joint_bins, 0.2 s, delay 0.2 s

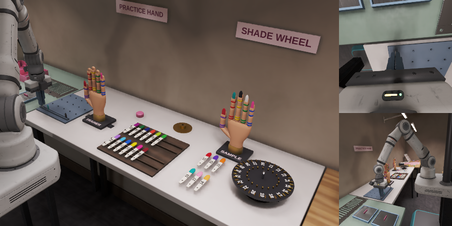R joints -45 37 110 0 32 135, 415 358 841, 0 0 -100, 100 1 0, 2. Torso joints 491. Base. Camera -358 -896 1558, 72 49 -49, 58 -82 4

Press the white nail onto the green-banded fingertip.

130 118 129 128 136 126 1 128 128 128 128
